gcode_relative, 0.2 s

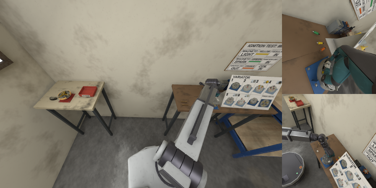R 493 -564 64, -21 -2 -98, 30 -95 -5, 14, tips 18 26 104, 17 73 106, 7 36 85, -9 31 76, -18 32 68. Base. Camera 31 158 760, 65 -9 -75, -14 -99 0

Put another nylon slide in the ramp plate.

G91 G1 X0.0 Y0.0 Z0.0 A0.0 B0.0 C0.0 S14.0
M100 (index) 0.8 -1.8 -0.3
M100 (middle) 0.0 -0.4 1.3
M100 (ring) 0.3 0.9 0.0
M100 (little) -0.1 0.6 0.0
